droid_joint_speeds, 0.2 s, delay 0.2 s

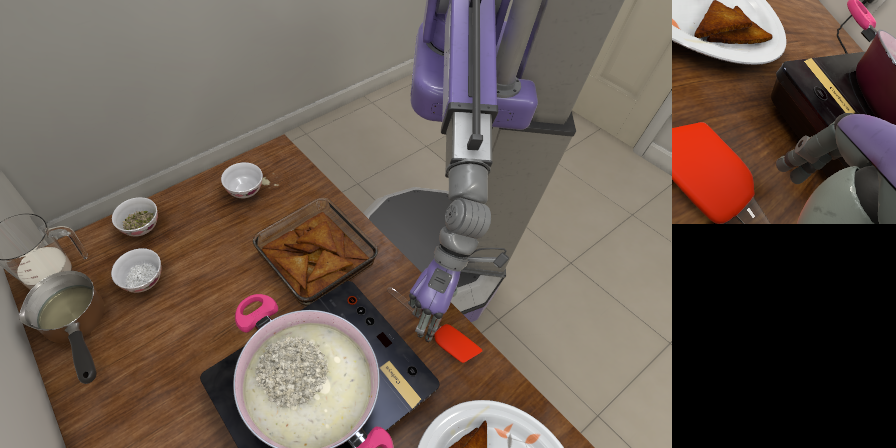R joints -93 73 86 -23 -40 39, 52 651 36, 0 0 -100, 39 92 0, 69, tips 15 5 122, 24 90 123, 6 89 123, -9 32 78, -18 32 69. Torso joints 688. Camera 178 1133 929, 10 -61 -78, -99 -16 0

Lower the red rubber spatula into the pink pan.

[-0.18, 0.04, 0.083, -0.30, -0.44, 0.81, 0.25, 0.000, 0.000, 0.000, 0.000, 0.000, 0.000, 0.000, 0.000, 0.000, 0.000, 0.000, 0.000, -0.001, 0.000, 0.005, 0.000]
